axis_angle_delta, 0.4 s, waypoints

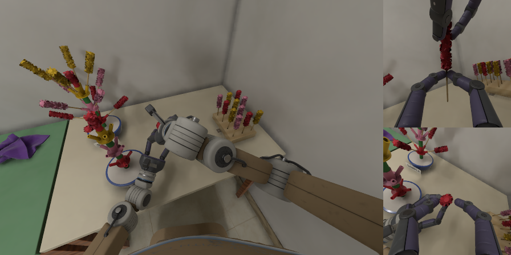R 436 62 252, 71 32 -62, 58 -77 27, 30, tips 0 -24 146, 0 22 146. L 465 68 178, 86 -37 36, -35 -93 -13, 0, tips 0 7 145, 0 -8 146. Base. Head -6 49. Camera 98 -7 624, 66 -7 -75, -10 -99 0

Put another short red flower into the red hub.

right position: -1.7 -1.8 2.0; gripper: 4.1; thumb: 0.0 -0.6 0.0; index: 0.0 0.6 0.0
left position: 0.1 0.0 -0.1; thumb: 0.0 -0.8 -0.3; index: 0.0 1.2 -0.5
base: 0.0 0.0 -0.1
head: -0.1 0.1
